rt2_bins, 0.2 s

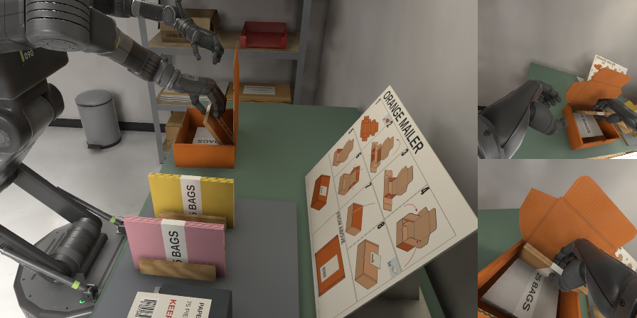R 546 4 930, 37 3 -93, 92 13 37, 16, tips 16 30 124, 21 61 126, 4 60 125, -12 59 121, -27 58 109. L 486 239 1012, 15 -85 -50, -98 -18 0, 35, tips 15 -21 124, 21 -72 125, 4 -72 125, -12 -73 122, -28 -75 109. Base. Camera 703 -861 1370, -8 82 -56, 99 10 1

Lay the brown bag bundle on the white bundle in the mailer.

0 126 128 124 129 135 125 186 128 128 128 128 128 128 128 128 128 128 131 128 128 130 128 128 128 128 128 128 128 159 128 128 128 128 128 128 128 128 128 128 128 128 128 128 128 128 128 128
